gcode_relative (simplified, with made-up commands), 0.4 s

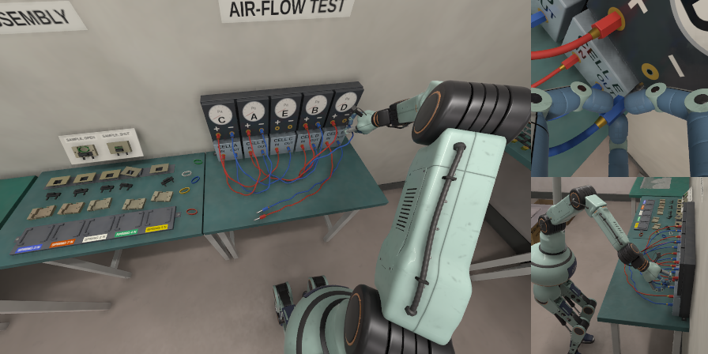R 640 -302 163, 67 15 -73, 39 -90 18, 12, tips 0 -15 132, 11 7 132, -13 6 132. Base. Head -10 54. Camera 46 197 693, 58 -10 -81, -17 -98 0

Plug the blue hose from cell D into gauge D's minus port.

G91 G1 X13.0 Y0.1 Z-0.8 A0.2 B1.4 C2.2 S0.0
